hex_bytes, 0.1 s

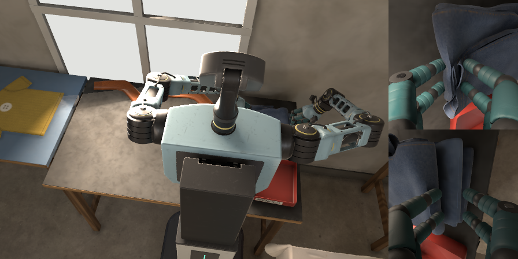R 500 1209 891, -45 89 6, 88 45 -11, 27, tips 19 -23 130, 19 20 129, -19 21 129, -19 -21 130. L 254 1204 919, 45 89 -6, 88 -46 -11, 21, tips 19 21 130, 19 -17 130, -19 -17 130, -19 18 130. Base. Camera 2048, 2 82 57, 100 -2 0

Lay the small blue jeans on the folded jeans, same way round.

7FF8377F4800800800A458007D080880083D8078008388098007CA8098007CF7EF800800800D198008008008007F48088007EF803800800800800800800
